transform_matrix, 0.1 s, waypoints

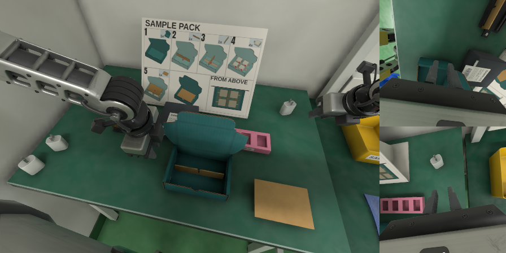R 572 -229 130, 47 15 -87, 24 -97 -4, 25. L 336 194 104, 14 -5 -99, 98 12 13, 22. Base. Head 17 52. Camera 112 22 535, 59 18 -78, 30 -96 0
right matrix: 0.848 0.242 0.471 0.572 0.190 -0.970 0.154 -0.229 0.494 -0.041 -0.869 0.130; gripper: 0.025
left matrix: -0.109 0.985 0.135 0.336 0.992 0.117 -0.050 0.194 -0.065 0.129 -0.990 0.104; gripper: 0.022
base: 0.000 0.000 0.000
head: 0.299 0.899

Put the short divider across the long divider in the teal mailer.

right matrix: 0.684 0.299 0.666 0.658 0.212 -0.954 0.212 -0.198 0.698 -0.004 -0.716 0.098
left matrix: -0.106 0.993 0.059 0.394 0.993 0.103 0.056 0.305 0.049 0.065 -0.997 0.092
head: 0.295 0.900
